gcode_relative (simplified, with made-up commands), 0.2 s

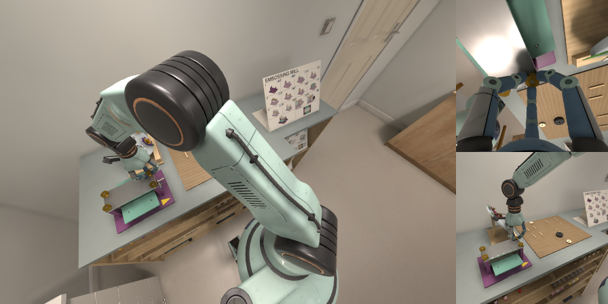R 445 332 124, 0 0 -100, 66 -75 0, 20, tips 0 -18 146, 17 7 146, -15 8 146. Base. Camera 32 176 691, 50 -27 -82, -47 -88 0

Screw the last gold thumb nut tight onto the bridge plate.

G91 G1 X-0.1 Y0.4 Z-0.4 A0.4 B-0.1 C-10.7 S4.1
M100 (index) -0.5 1.1 -0.8
